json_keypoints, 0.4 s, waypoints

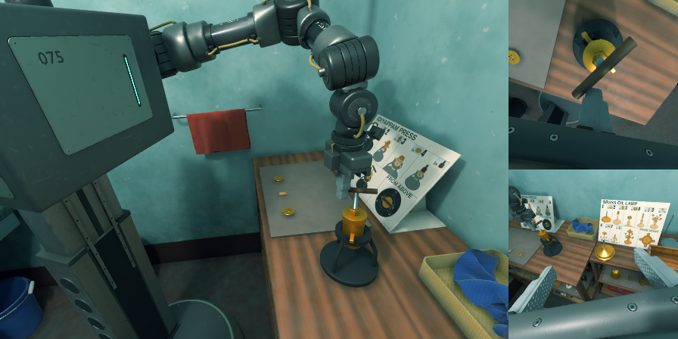R 488 -465 527, 62 63 -47, 74 -67 7, 110. L 568 160 250, 0 0 -100, 50 -87 0, 0. Base. Camera 533 -342 586, -30 83 -48, 95 30 -8
{"right": {"points": [414.2, -540.8, 583.1, 440.1, -421.7, 521.8, 536.3, -508.5, 531.4]}, "left": {"points": [568.1, 160.3, 370.0, 573.2, 151.4, 250.0, 563.2, 168.7, 250.0]}, "base": [0.0, 0.0, 0.000]}

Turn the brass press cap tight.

{"right": {"points": [414.1, -540.4, 583.2, 440.1, -421.3, 521.9, 536.3, -508.2, 531.6]}, "left": {"points": [588.5, 211.2, 369.7, 595.2, 203.1, 249.8, 582.2, 218.3, 249.7]}, "base": [0.1, 0.0, 0.000]}
